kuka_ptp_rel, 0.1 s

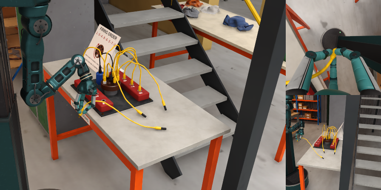R joints -24 -15 140 -38 -108 -160, 257 -18 1023, -23 -29 -93, -92 37 11, 10, tips 0 -11 151, 11 6 151, -13 8 151. Torso joints 826. Base. Camera 270 -1473 1952, 17 85 -50, 99 -16 6

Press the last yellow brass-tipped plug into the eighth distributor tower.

PTP_REL {A1 -4.46, A2 -0.24, A3 0.79, A4 1.01, A5 -0.62, A6 3.41}
GRIP(17.1)
